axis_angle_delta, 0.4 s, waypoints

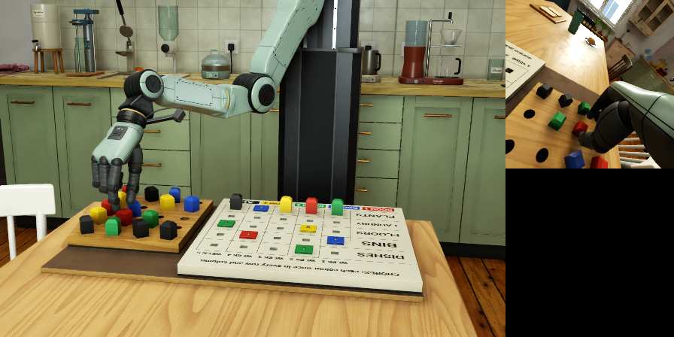R 688 -309 90, 2 0 -100, 99 -15 2, 18, tips 20 30 148, 20 83 150, 8 52 89, -13 48 79. Camera 1775 248 463, -94 -23 -25, -24 97 1

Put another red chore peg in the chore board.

position: 0.0 0.0 -3.2; rotation: 0.63 0.78 0.05 0.1; gripper: 1.8; thumb: 0.0 -0.1 0.0; index: 0.0 -0.1 0.0; middle: 0.0 0.0 0.0; ring: 0.0 0.0 0.0
